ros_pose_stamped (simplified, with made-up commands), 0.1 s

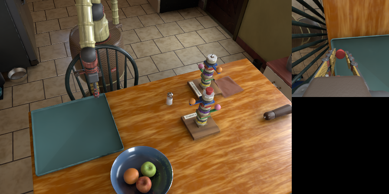R 414 -258 74, -1 0 -100, 94 -35 -1, 33. Base. Camera 1381 -679 1130, -53 43 -73, 63 78 1
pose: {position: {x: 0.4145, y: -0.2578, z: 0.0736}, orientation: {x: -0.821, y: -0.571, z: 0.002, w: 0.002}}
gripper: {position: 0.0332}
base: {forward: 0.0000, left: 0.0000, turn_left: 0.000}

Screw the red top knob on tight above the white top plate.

pose: {position: {x: 0.4223, y: -0.2435, z: 0.1200}, orientation: {x: -0.799, y: -0.601, z: 0.002, w: 0.002}}
gripper: {position: 0.0000}
